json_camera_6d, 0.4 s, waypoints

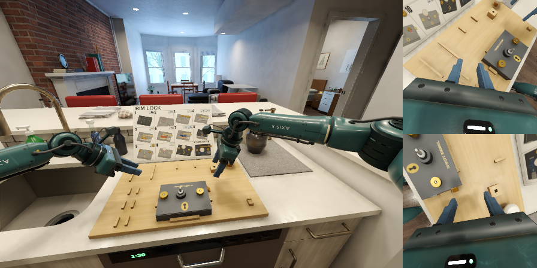R 56 123 543, -30 80 52, 1 -54 84, 62. L -233 124 513, 59 46 67, 59 33 -74, 34. Base. Camera 1358, 0 -91 -41
{"right": {"position": [0.056, 0.123, 0.543], "rotation": [-0.953, -0.261, -0.152, 0.014, -0.542, 0.840], "gripper": 0.062}, "left": {"position": [-0.233, 0.124, 0.513], "rotation": [0.561, -0.824, 0.073, 0.585, 0.333, -0.740], "gripper": 0.034}, "base": [0.000, 0.000, 0.000]}

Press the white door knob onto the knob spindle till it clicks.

{"right": {"position": [0.101, 0.096, 0.589], "rotation": [-0.784, -0.616, 0.076, 0.451, -0.482, 0.751], "gripper": 0.062}, "left": {"position": [-0.233, 0.124, 0.513], "rotation": [0.562, -0.824, 0.073, 0.585, 0.333, -0.739], "gripper": 0.034}, "base": [0.000, 0.000, 0.000]}
